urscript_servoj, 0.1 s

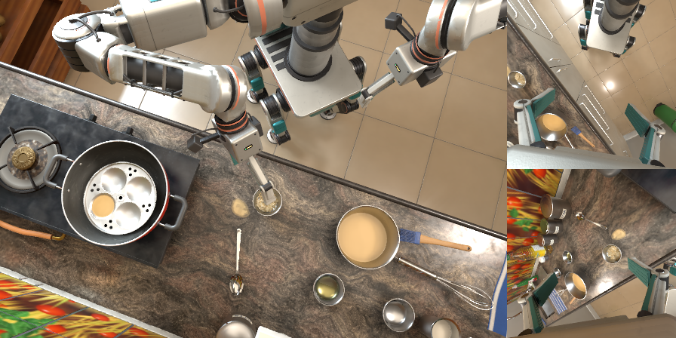R joints 37 98 -9 135 -121 94 99, 465 -447 252, 55 -3 -84, -83 -15 -54, 144. L joints 122 2 -85 90 -102 117 -128, 414 -65 290, 0 0 -100, 0 100 0, 144. Torso joints 245. Camera 588 -495 1068, -18 7 -98, 43 90 -1
servoj([0.6487, 1.7098, -0.1561, 2.3636, -2.1051, 1.6413, 1.7200]) # right
rq_move(0) # right
servoj([2.1261, 0.0317, -1.4839, 1.5727, -1.7785, 2.0398, -2.2380]) # left
rq_move(0) # left
set_torso([0.245])

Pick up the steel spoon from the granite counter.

servoj([0.6672, 1.7139, -0.1906, 2.3522, -2.0925, 1.6179, 1.7035]) # right
